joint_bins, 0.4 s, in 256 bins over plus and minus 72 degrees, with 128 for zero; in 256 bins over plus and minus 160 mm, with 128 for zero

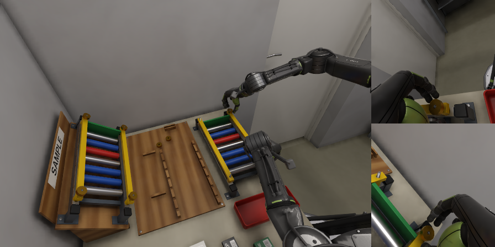R joints 72 52 -81 93 42 -79 83, 575 -332 110, 1 0 -100, 80 -60 1, 36, tips 15 21 124, 24 72 125, 6 72 125, -10 40 66, -21 39 60. L joints 69 17 -81 89 99 -68 -55, 387 -60 93, 0 -1 -100, 49 87 0, 35, tips 16 -22 124, 24 -72 125, 6 -72 125, -10 -41 63, -22 -40 55. Torso joints 463. Base. Camera 505 471 782, 26 -67 -70, -95 -31 -6

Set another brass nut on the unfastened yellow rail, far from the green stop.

132 127 130 128 133 129 116 94 128 128 128 128 128 128 128 128 128 128 128 128 128 128 128 130 138 131 141 127 130 142 92 128 128 128 128 128 128 128 128 128 128 128 129 129 129 129 128 128 128 128
